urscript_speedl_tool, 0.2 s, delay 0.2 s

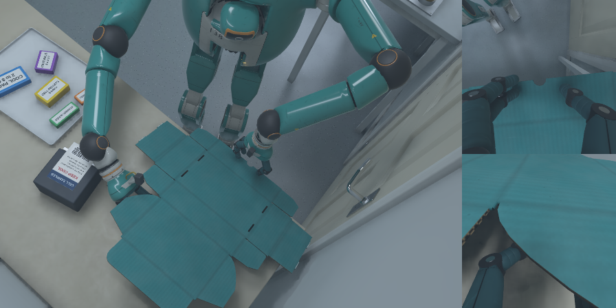R -38 1083 305, 60 50 -63, -47 -41 -78, 12, tips 0 -16 146, 12 14 146, -12 14 146. L 245 1103 502, -1 100 1, 68 1 -73, 60, tips 0 40 146, 12 -37 147, -12 -38 147. Base. Camera 1963, 15 89 42, 99 -17 0

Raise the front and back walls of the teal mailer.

speedl(in_tool([0.000, 0.000, 0.000, 0.00, 0.00, 0.00]), a=5) # right
rq_move(230) # right
set_thumb([0.000, 0.000, 0.000]) # right
set_index([0.000, 0.006, 0.003]) # right
set_middle([0.000, 0.000, 0.000]) # right
speedl(in_tool([-0.011, -0.004, -0.075, 0.01, -0.07, 0.00]), a=5) # left
rq_move(135) # left
set_thumb([0.000, 0.000, 0.000]) # left
set_index([0.000, 0.000, 0.000]) # left
set_middle([0.000, 0.000, 0.000]) # left
set_base([0.000, 0.000, 0.00])
